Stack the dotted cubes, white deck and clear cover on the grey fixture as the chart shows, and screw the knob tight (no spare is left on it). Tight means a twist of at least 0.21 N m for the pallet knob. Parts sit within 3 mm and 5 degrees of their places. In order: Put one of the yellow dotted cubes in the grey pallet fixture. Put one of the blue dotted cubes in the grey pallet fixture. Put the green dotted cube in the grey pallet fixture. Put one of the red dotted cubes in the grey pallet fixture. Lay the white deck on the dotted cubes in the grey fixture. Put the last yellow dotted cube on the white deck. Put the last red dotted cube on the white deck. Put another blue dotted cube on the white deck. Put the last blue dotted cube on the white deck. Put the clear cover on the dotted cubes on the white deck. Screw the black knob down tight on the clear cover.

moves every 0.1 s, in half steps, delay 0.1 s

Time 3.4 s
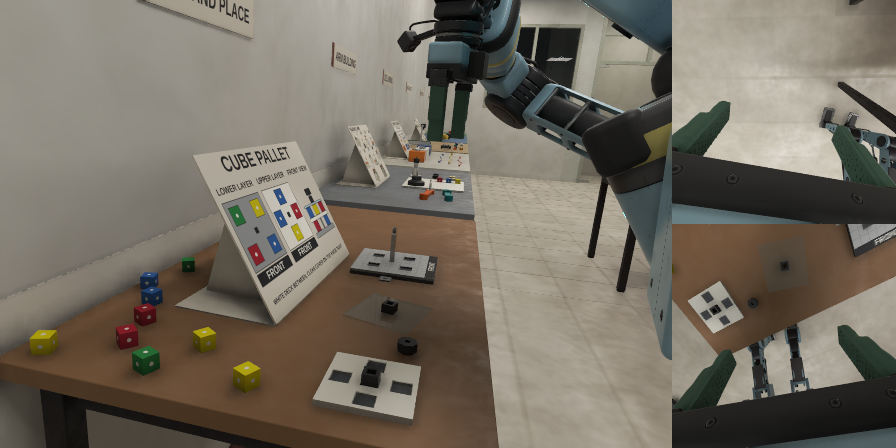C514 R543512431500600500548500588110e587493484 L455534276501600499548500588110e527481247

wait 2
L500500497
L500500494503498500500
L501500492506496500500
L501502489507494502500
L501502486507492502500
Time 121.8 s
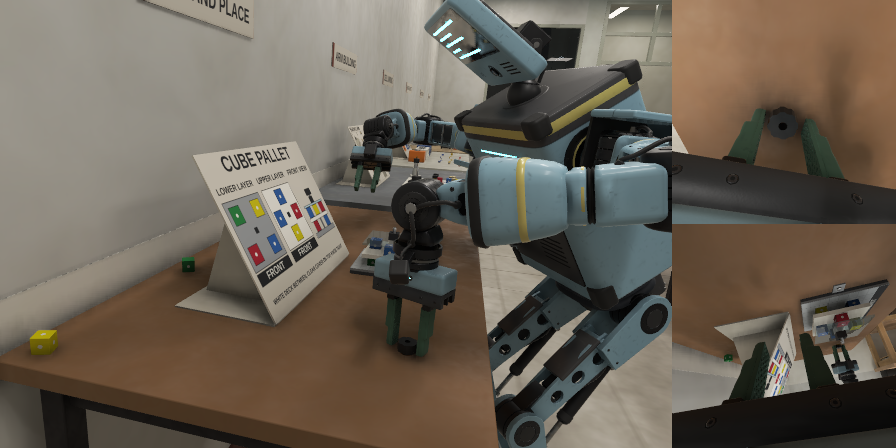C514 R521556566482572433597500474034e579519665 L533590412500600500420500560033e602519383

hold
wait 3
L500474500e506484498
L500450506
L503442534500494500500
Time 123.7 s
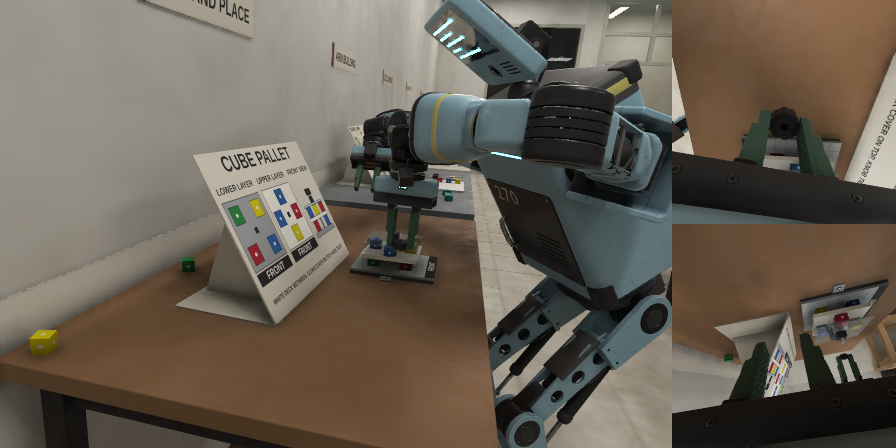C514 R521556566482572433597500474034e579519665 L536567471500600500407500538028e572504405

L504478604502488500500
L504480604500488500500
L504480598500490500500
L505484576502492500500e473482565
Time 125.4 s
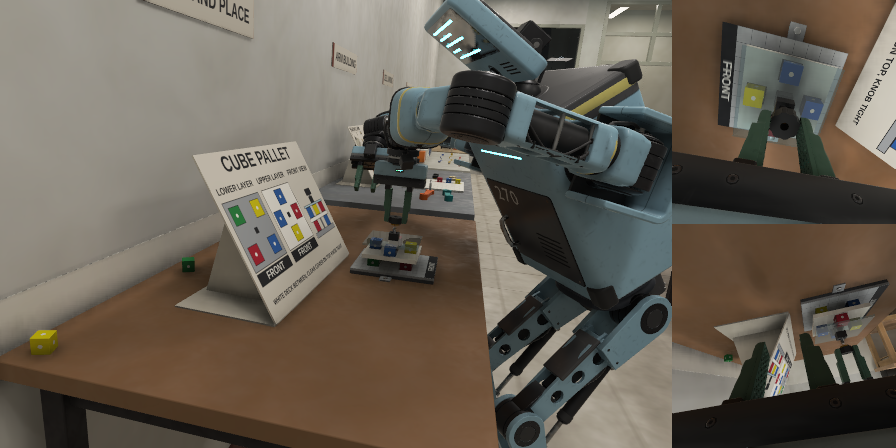C514 R521556566482572433597500474034e579519665 L538565509500600500403500524028e554500435

L500510500
L500512500
L500512500
hold
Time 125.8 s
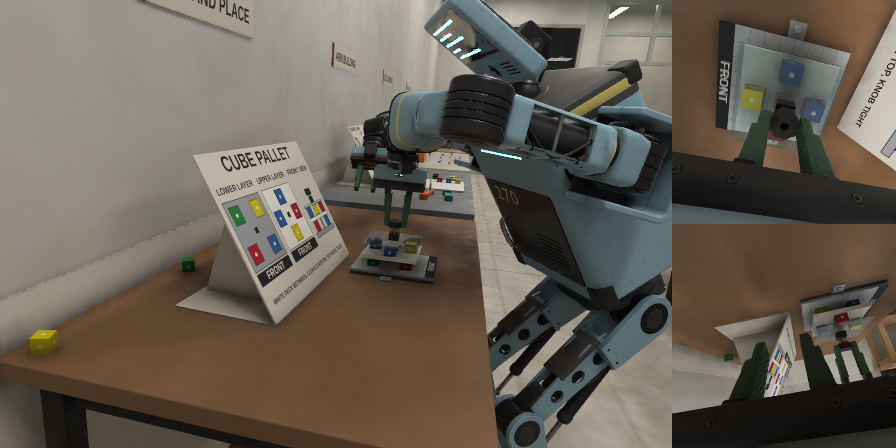C514 R521556566482572433597500474034e579519665 L538567510499600500403499525028e553502435

L500502500
hold
hold
L500502500498546498500
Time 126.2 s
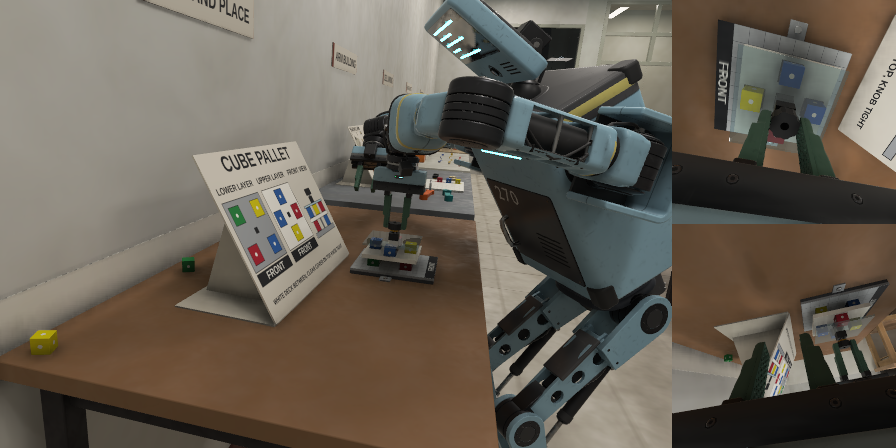C514 R521556566482572433597500474034e579519665 L538568510500600500403500524028e553502435

L500502500498590498500e498510500
L500502500498604498500
L500500500498608500500
L498500502498608500500e498508502
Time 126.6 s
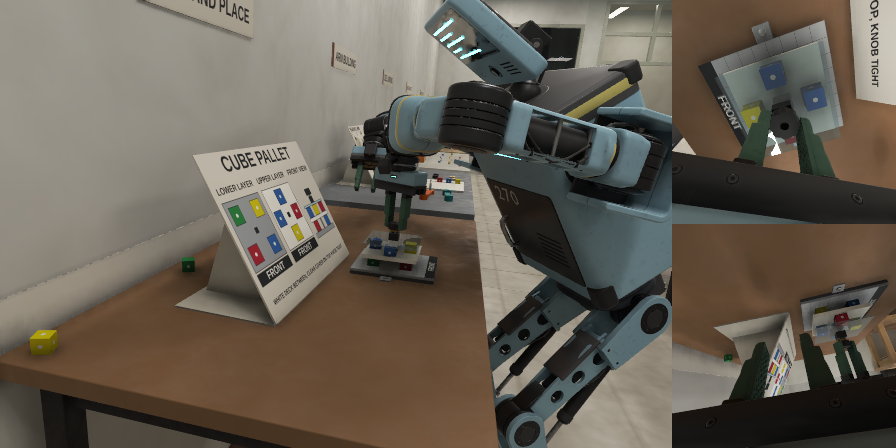C514 R521556566482572433597500474034e579519665 L538568509500600500437500577028e553504435

L498500502498606498500
L498500502498606498500
L498500504496608498500
L498500504496608500500e498504502
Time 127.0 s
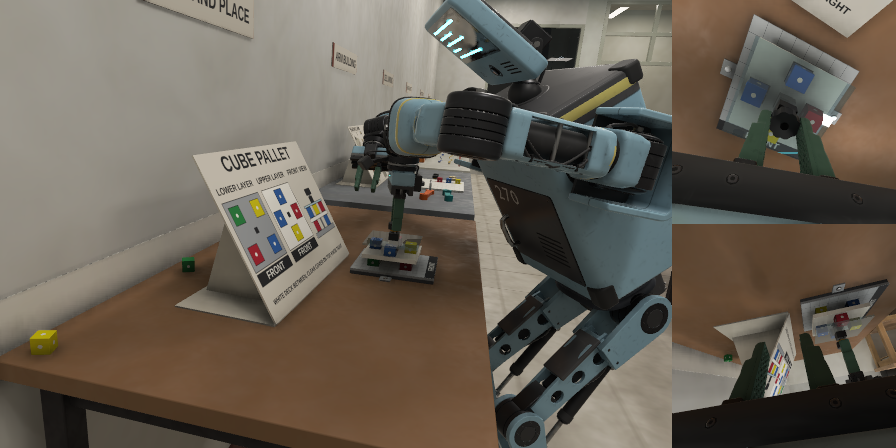C514 R521556566482572433597500474034e579518665 L538568509500600500513500599028e553507434

L496500506498608500500
L498500506498608500500
L498500506498608500500
L498500508498606500500e498502504
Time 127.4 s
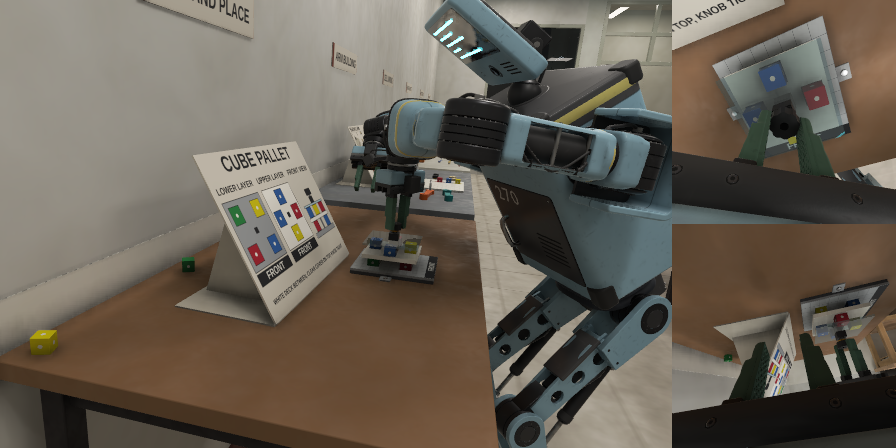C514 R521556566482572433597500474034e579519665 L538568508500600500581500558028e553509434

L500500508498606500500
L500500508498608500500
L500500510498608500500
L502500510498608500500e498502504
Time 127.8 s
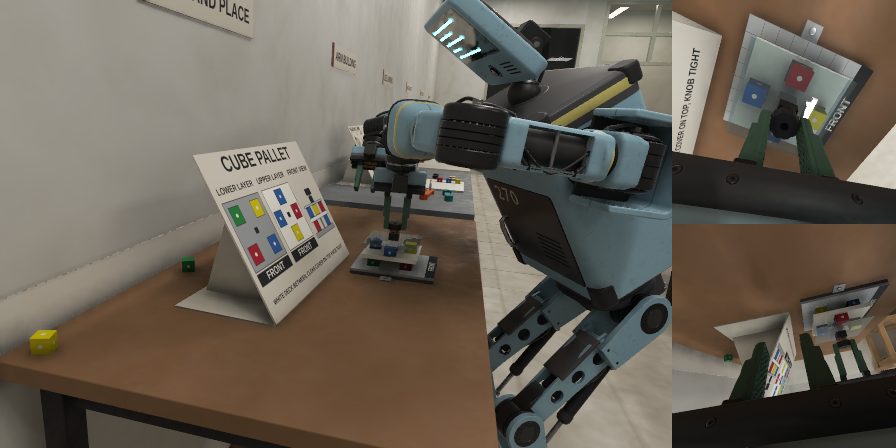C514 R521556566482572433597500474034e579519665 L537568508500600499598500481028e552510434

L502500510500608498500
L504498508500608498500
L504498508500608498500
L504498508498608498500e498506504
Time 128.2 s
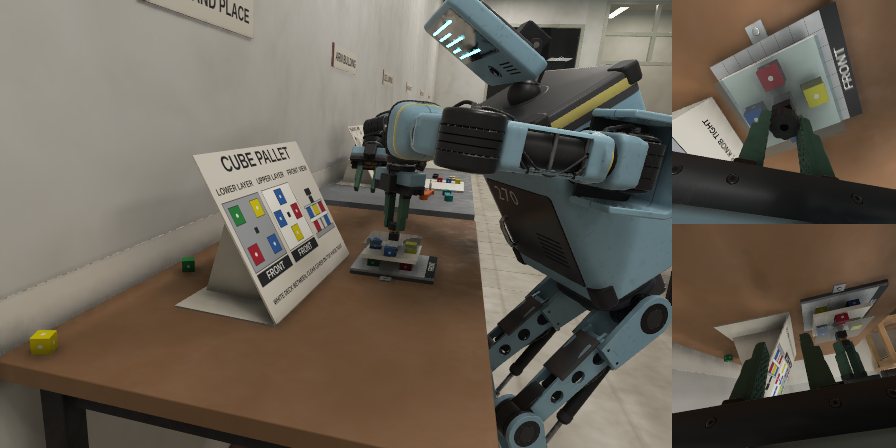C514 R521556566482572433597500474034e579519665 L537568509499600500554500416028e552512434

L504498506498608498500e498502506
L504498506498608496500
L504498506496608496500
L504498504496608498500e498500506
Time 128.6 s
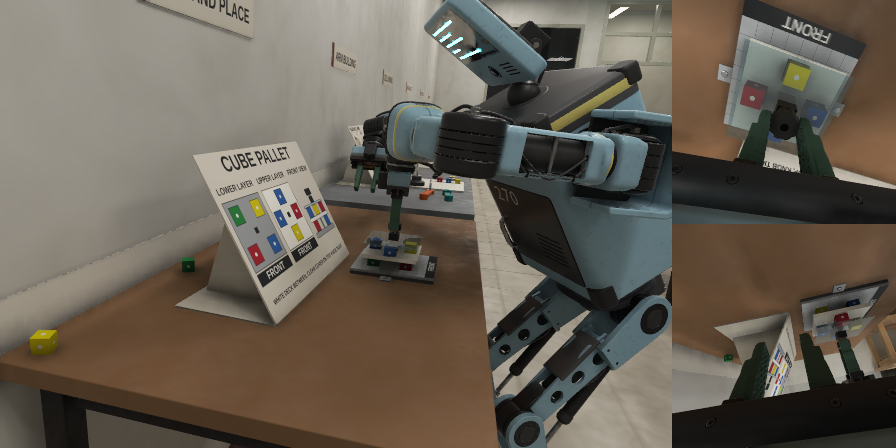C514 R521556566482572433597500474034e579519665 L537568509499600501475500403028e552514434

L504498504496608498500
L504498504496608498500
L504498504496600500500
L504498502498562500500e500498500
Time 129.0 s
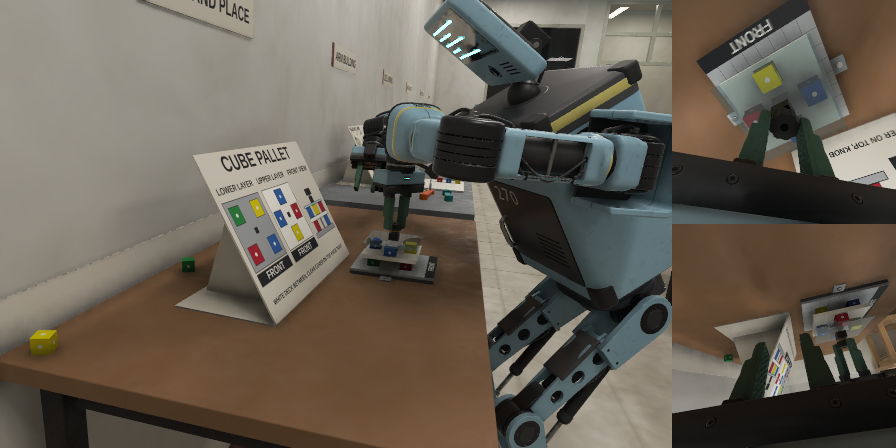C514 R521556566482572433597500474034e579519665 L537568509500600501413500451028e552515434

L502498502498522500500
hold
hold
L502498502500500500515
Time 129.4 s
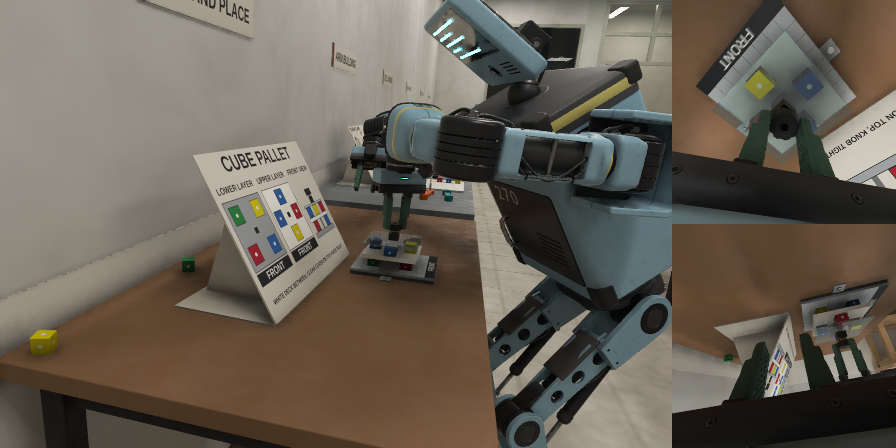C514 R521556566482572433597500474034e579519665 L537568509500600500405500468028e552515434

L502498502500500500510
hold
hold
L500500500500494502500
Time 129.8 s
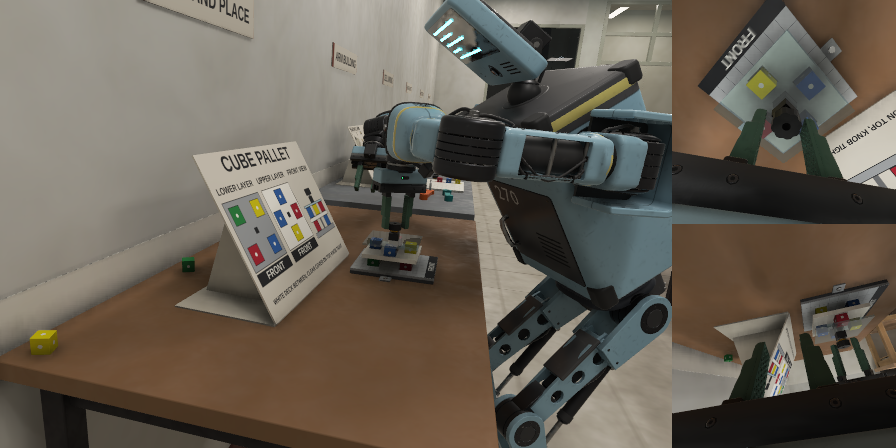C514 R521556566482572433597500474034e579519665 L538568510500600500405500468038e552515434

L500500500500456502500
L500500500502414500500e500494502
L500500500502396500500
L500500500502392502500
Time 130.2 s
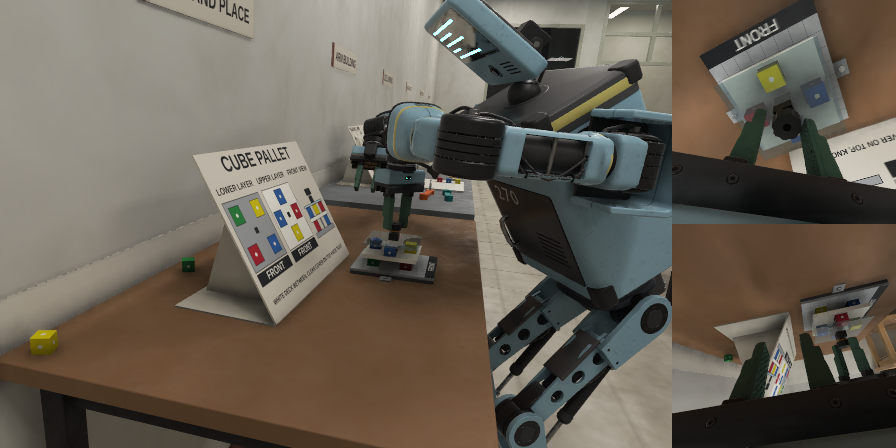C514 R521556566482572433597500474034e579518665 L538568510500600500428500431038e552514434

L500500500502392502500e500492502
L500500500502392500500
L500500500502394500500
L500500500502394502500e500492502
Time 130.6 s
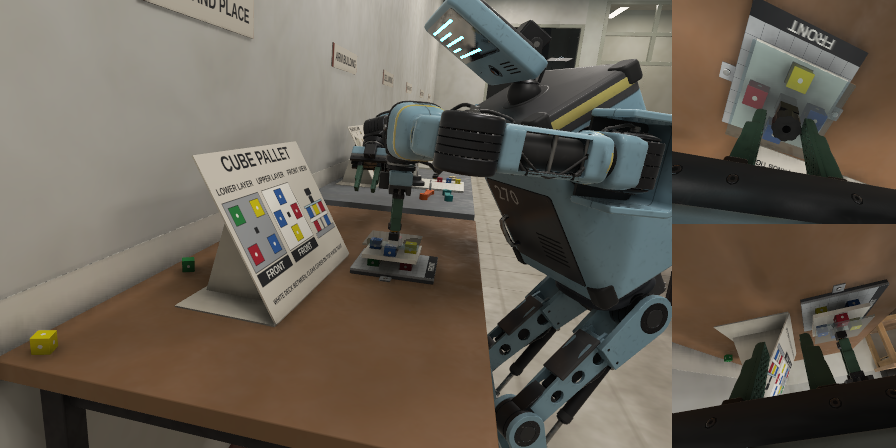C514 R521556566482572433597500474034e579518665 L538568510500600500502500400038e552513435

L500500500502392502500
L500498500502392500500e502488498
L500500500502394500500
L500500500502394502500
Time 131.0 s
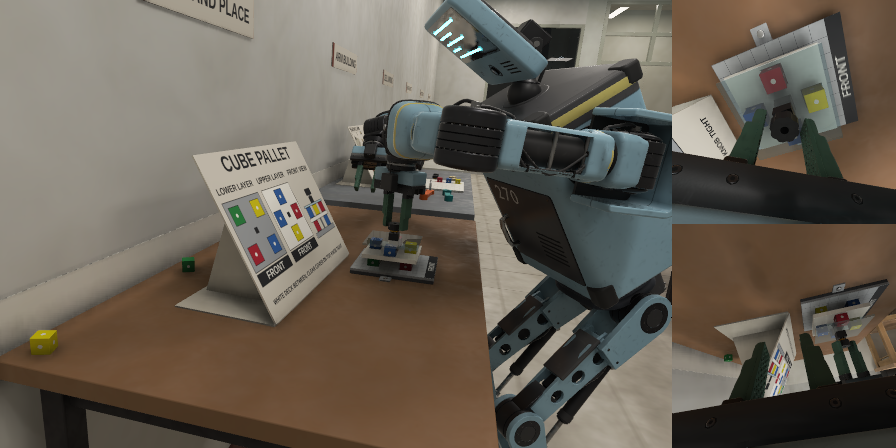C514 R521555566482572433597500474034e579518665 L538568510500600500575500434038e552511435

L502502500502392502500e500496500
L500498500502392502500
L500498500502392500500e502488498
L498498500504392500500
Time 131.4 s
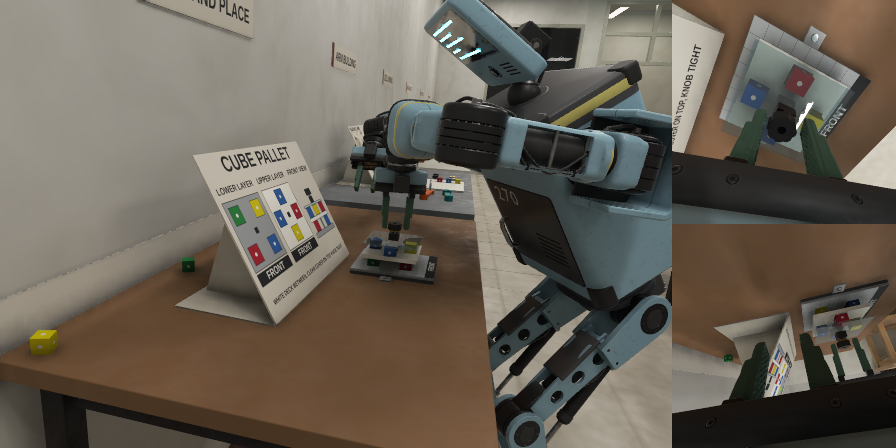C514 R521556566482572433597500474034e579519665 L538568510500600500600500510038e552510435

L500502500502394502500
L500502500502394502500e500492502
L500500500502392502500
L500500500502392500500e500488500
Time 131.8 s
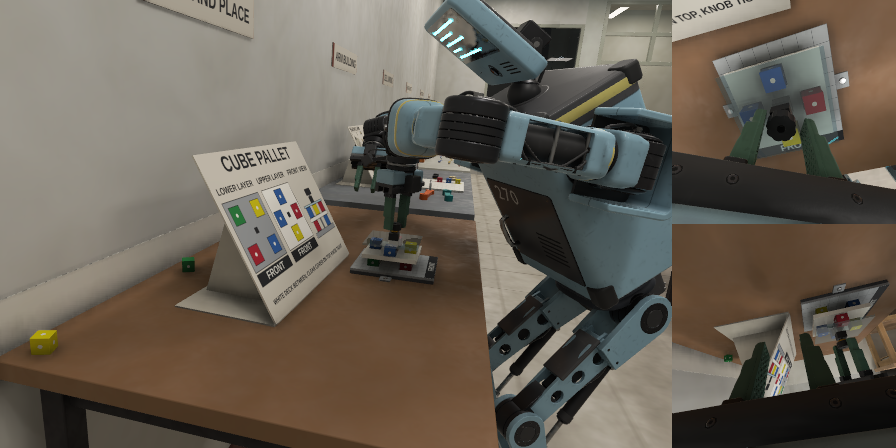C514 R521556566482572433597500474034e579518665 L538568510500600500561500579038e552508435

L500498500504394500500
L500500500504394502500
L500502498502392502500e502490500
L500500500502392500500
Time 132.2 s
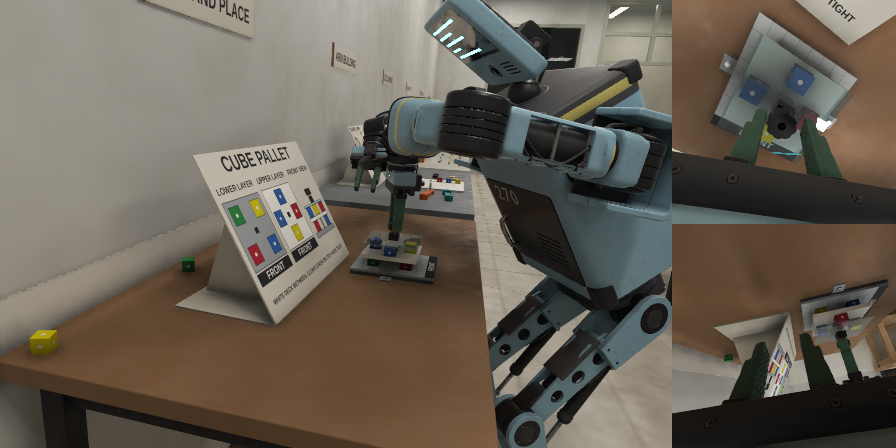C514 R521556566482572433597500474034e579518665 L538568509500600501483499599038e553506434

L500498502502394500500e502484502
L500500500502394502500
L500500500502392502500
L500500500502400500500e502488502
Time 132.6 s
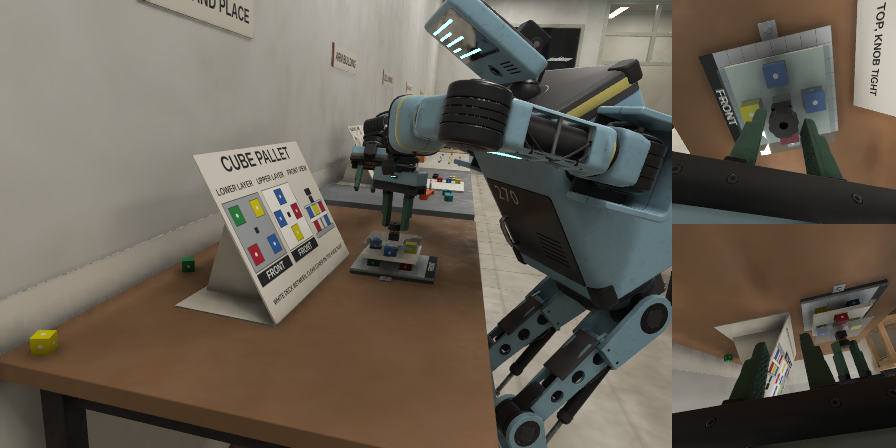C514 R521556566482572433597500474034e579518665 L538568510500600500416500555038e553503435

L500500500502438500500
hold
hold
L500500500500500500462
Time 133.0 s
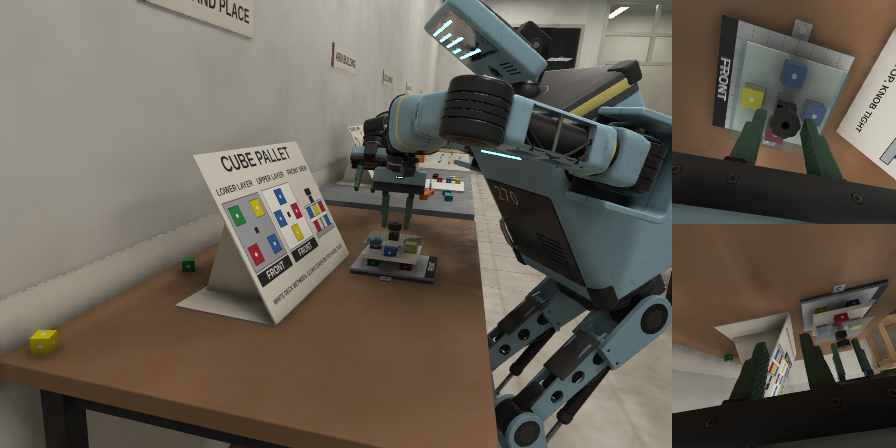C514 R521556566482572433597500474034e579519665 L538568510500600500402500519038e553502435

hold
hold
hold
L500500500500508500500
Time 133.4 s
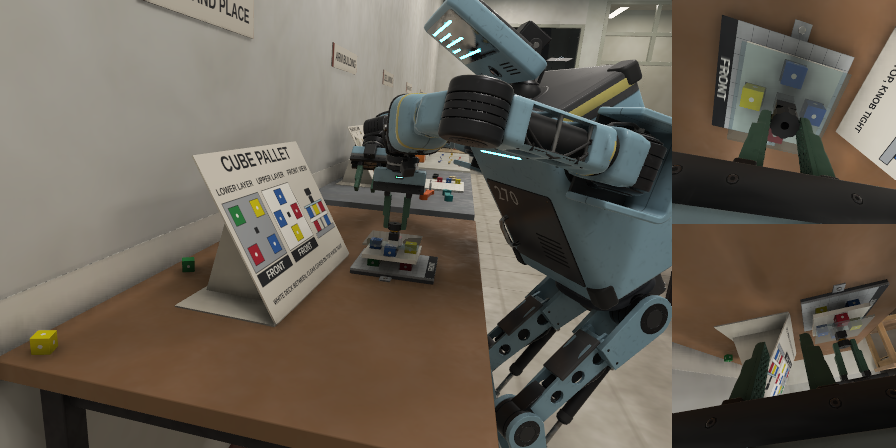C514 R521556566482572433597500474034e579519665 L538568510500600500402500519028e553502435

L500500500500546500500
L500500500498588500500e498510500
L500500500498604500500
L500500500498606498500
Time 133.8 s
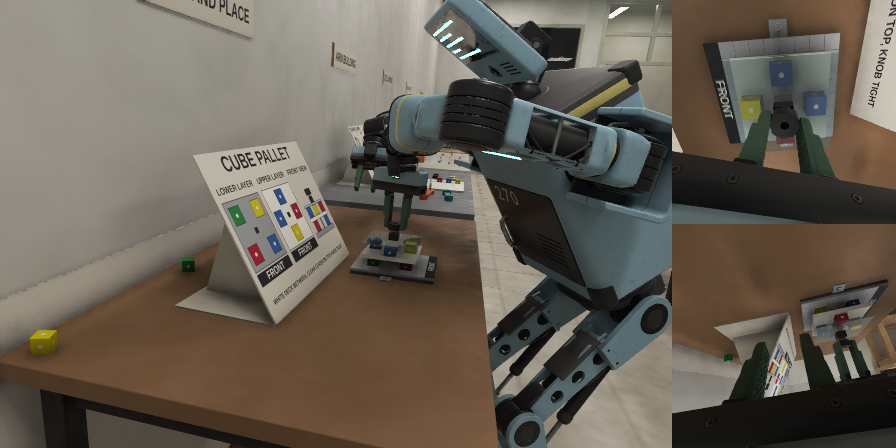C514 R521556566482572433597500474034e579519665 L538568510500600501420499560028e553503435

L498500500496608498500e498508500
L498500502496608500500
L498500502498608500500
L496500504498608498500e496508502
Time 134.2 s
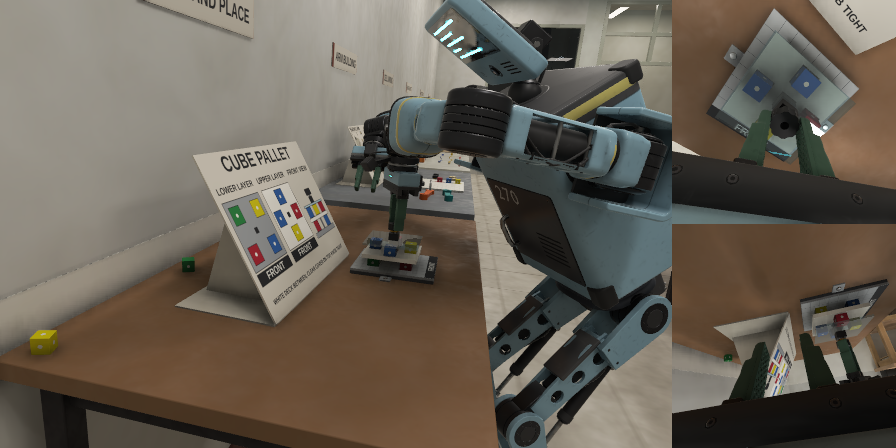C514 R521556566482572433597500474034e579518665 L538568509500600501490499599028e553506434

L496498504496608498500
L496498506496608500500
L498498506498608500500
L498498508498608500500e498504502
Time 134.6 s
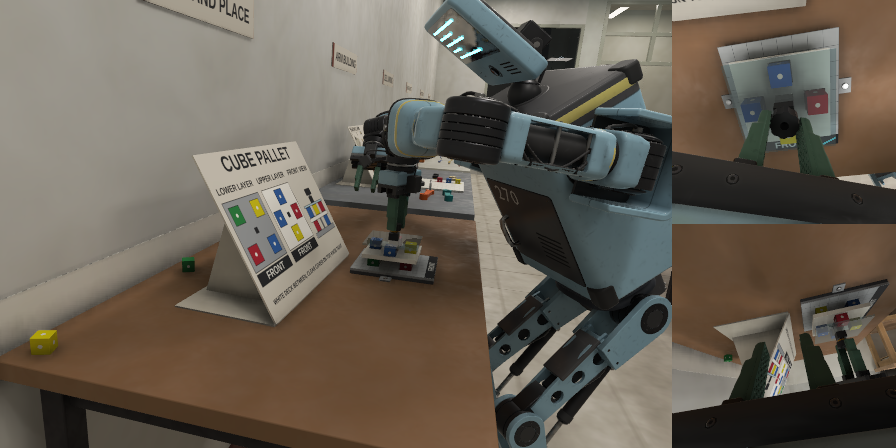C514 R521556566482572433597500474034e579519665 L538568509501600500566499575028e553508434

L498498508498608500500e498502504
L498498508500608500500e498506504
L500498510500608500500e498504504
L500498510500608500500e498504504
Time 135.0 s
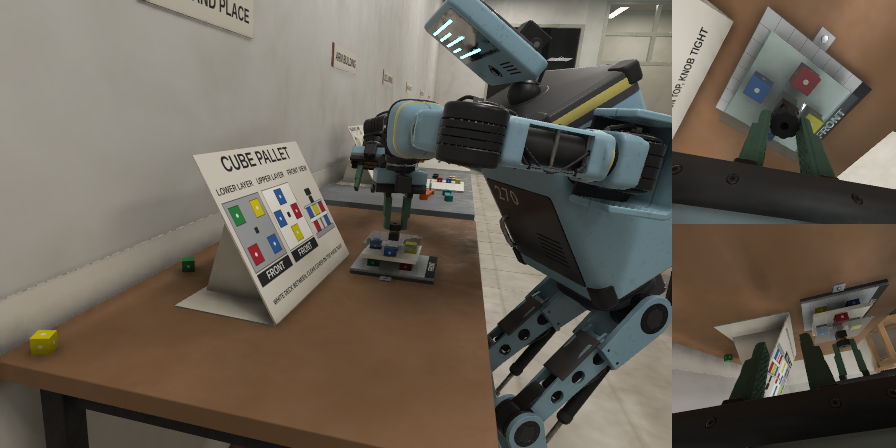C514 R521556566482572433597500474034e579519665 L537568508501600500600499503028e552510434

L502498510500608498500
L502498510500608498500
L504498510500608498500
L504498508500608498500e498504506
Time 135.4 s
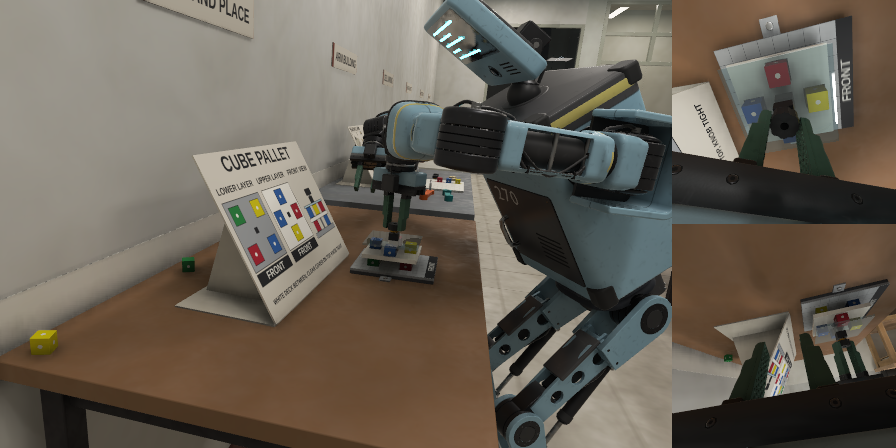C514 R521556566482572433597500474034e579519665 L537568509500600500570500429028e552512434

L506498508498610498500e498502506
L506498508498608498500e498500506
L506498506498608496500
L506498506496610496500
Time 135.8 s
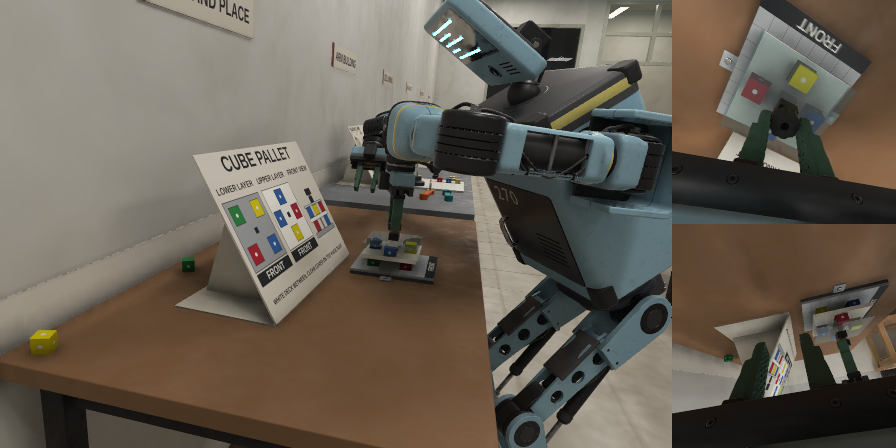C514 R521556566482572433597500474034e579519665 L537568509499600500495500400028e552513434

L506498504496608498500
L506498504496608498500e498500506
L506498502496608498500
L504496502496602498500
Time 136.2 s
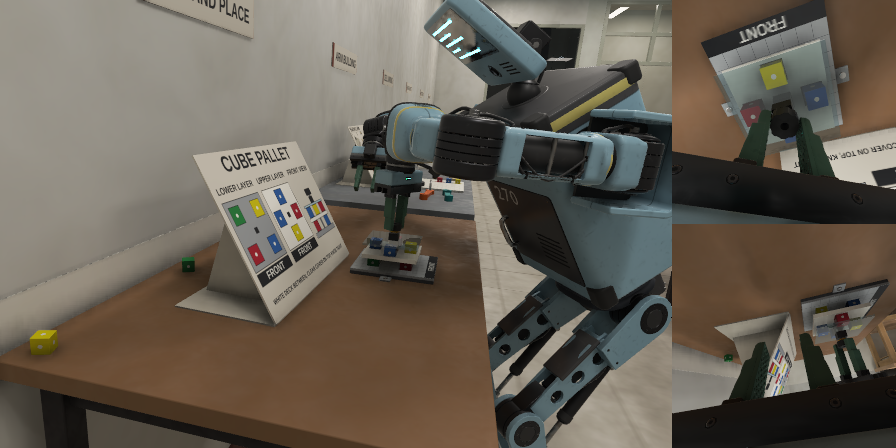C514 R521556566482572433597500474034e579519665 L537568509500600501423500436028e552514434

L504496502498562500500
L504496502498522500500
hold
hold
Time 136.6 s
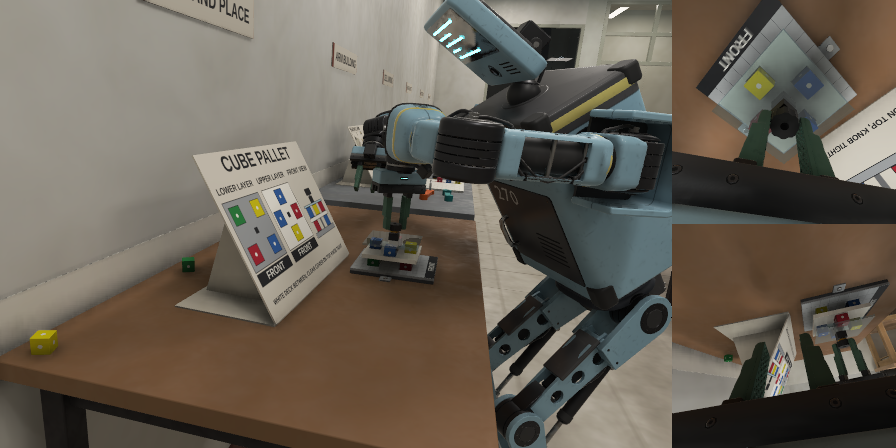C514 R521556566482572433597500474034e579519665 L537568509500600500405500470028e552515434

L502496500500498500515
L502496500500498500510
hold
hold
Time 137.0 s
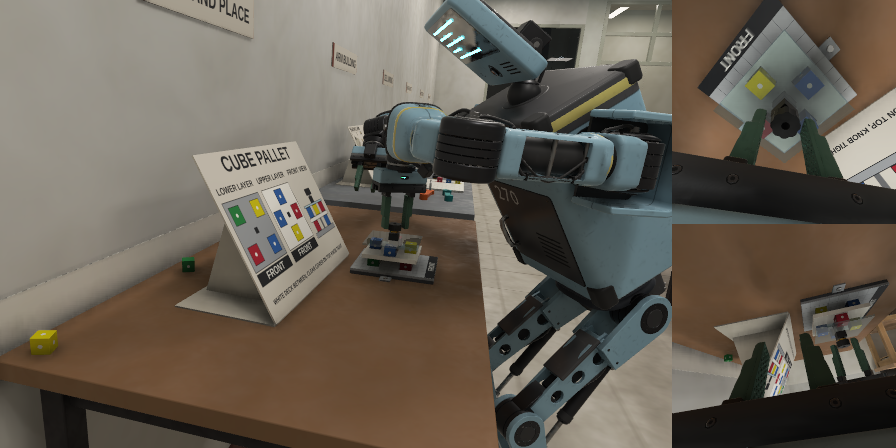C514 R521556566482572433597500474034e579519665 L538568509500600501405500470038e552515434

L500502500500492500500
L500500500500454500500e500490502
L500500500500414502500
L500500502502396502500
